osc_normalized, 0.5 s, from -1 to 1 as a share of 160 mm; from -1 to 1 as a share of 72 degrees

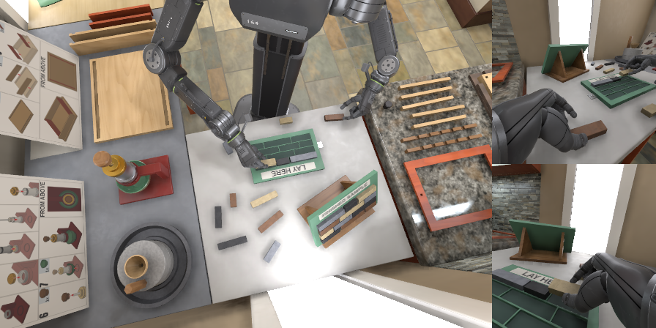R 441 80 49, -7 67 -74, 83 45 33, 9, tips 13 24 104, 13 54 105, 6 37 53, -8 35 48, -18 34 44. L 167 313 44, 26 -62 -74, -93 -36 -3, 18, tips 12 -18 104, 13 -61 105, 5 -36 62, -8 -34 55, -18 -33 50. Base. Camera 718 96 938, -27 -8 -96, -29 96 0

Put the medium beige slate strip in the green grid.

[0.006, 0.009, -0.116, -0.022, 0.054, 0.006, 1.00, 0.000, 0.000, 0.000, 0.000, 0.000, 0.000, 0.000, 0.000, 0.000, 0.000, 0.000, 0.000, 0.000, 0.000, 0.000, 0.044, -0.091, -0.136, 0.000, 0.000, 0.000, 0.54, 0.000, 0.000, 0.000, 0.000, 0.000, 0.000, 0.000, 0.000, 0.000, 0.000, 0.000, 0.000, 0.000, 0.000, 0.000, 0.000, 0.000, 0.000]
